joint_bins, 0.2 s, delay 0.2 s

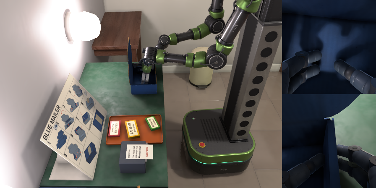R joints -10 -8 92 50 -42 58, 568 -103 34, 74 -3 -67, -4 -100 0, 12, tips 0 -13 143, 12 17 145, -12 16 145. L joints -18 10 82 34 -73 96, 548 25 19, 21 5 -98, -4 -100 -6, 18, tips 0 16 143, 12 -19 146, -12 -20 144. Torso joints 651. Base. Camera 591 1269 953, -1 -77 -64, -100 6 -5

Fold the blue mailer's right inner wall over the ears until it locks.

128 128 128 128 128 128 1 128 129 129 128 126 128 128 126 128 128 128 128 128 128 128 45 128 128 128 128 127 128 128 128 128 128 128 128 128
